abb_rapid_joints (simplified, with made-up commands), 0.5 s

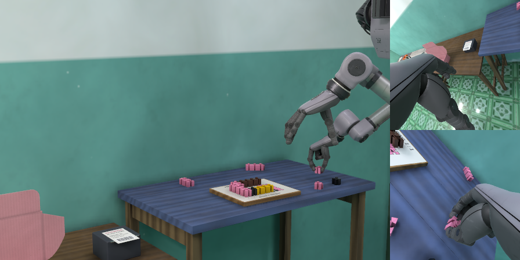R joints -50 19 105 -32 -39 83, 162 -418 54, 0 0 -100, 72 -69 0, 18, tips 15 32 124, 22 64 125, 5 65 125, -11 40 60, -27 37 55. L joints -7 23 140 26 -91 2, 393 287 310, 2 2 -100, -95 32 -1, 96, tips 15 12 123, 26 -105 124, 5 -106 125, -16 -106 122, -40 -102 103. Torso joints 728. Base. Camera 820 1786 611, -8 -98 -18, -100 8 -1
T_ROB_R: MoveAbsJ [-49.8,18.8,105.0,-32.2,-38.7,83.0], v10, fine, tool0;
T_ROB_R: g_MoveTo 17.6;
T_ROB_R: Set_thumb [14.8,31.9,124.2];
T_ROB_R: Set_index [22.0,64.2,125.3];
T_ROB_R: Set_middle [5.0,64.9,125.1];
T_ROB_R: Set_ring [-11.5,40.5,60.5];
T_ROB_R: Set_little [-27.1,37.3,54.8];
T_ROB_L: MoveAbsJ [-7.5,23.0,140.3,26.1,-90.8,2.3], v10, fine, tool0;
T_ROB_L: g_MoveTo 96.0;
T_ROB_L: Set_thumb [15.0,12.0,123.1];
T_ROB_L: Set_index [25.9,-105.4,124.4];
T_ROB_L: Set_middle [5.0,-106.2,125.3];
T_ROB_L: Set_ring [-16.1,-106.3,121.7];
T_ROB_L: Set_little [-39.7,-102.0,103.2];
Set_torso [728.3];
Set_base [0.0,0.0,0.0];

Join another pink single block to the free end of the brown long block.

T_ROB_R: MoveAbsJ [-40.2,21.4,115.4,-2.8,-40.6,32.5], v300, fine, tool0;
T_ROB_R: g_MoveTo 3.7;
T_ROB_R: Set_thumb [18.2,58.5,113.9];
T_ROB_R: Set_index [21.0,48.9,120.3];
T_ROB_R: Set_middle [5.0,52.0,120.1];
T_ROB_R: Set_ring [-11.5,41.6,56.6];
T_ROB_R: Set_little [-27.2,38.6,51.7];
T_ROB_L: MoveAbsJ [-7.4,23.0,140.3,26.0,-90.8,2.3], v10, fine, tool0;
Set_base [0.1,0.1,0.0];
